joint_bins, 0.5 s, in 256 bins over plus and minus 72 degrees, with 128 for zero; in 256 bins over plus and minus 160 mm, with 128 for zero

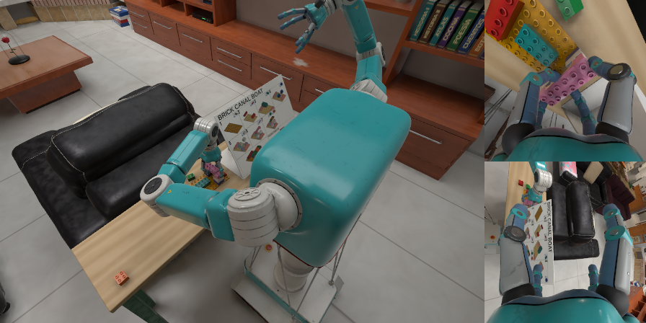R joints 37 80 24 118 -61 85 -89, 356 -307 504, 48 69 -54, 82 -58 -1, 126, tips 0 -73 123, 72 0 123, 0 72 123, -72 0 123. L joints 62 25 -63 93 -115 95 71, 429 63 68, 0 0 -100, 100 -6 0, 89, tips 0 50 123, 19 0 123, 0 -52 123, -19 0 123. Torso joints 450. Base. Camera -119 489 858, 45 -50 -74, -76 -65 -2

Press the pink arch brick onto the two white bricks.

128 128 128 128 128 128 128 255 128 128 128 128 128 128 128 128 128 128 128 128 126 127 126 126 126 126 127 151 128 128 128 128 128 128 128 128 128 128 128 128 128 128 128 128
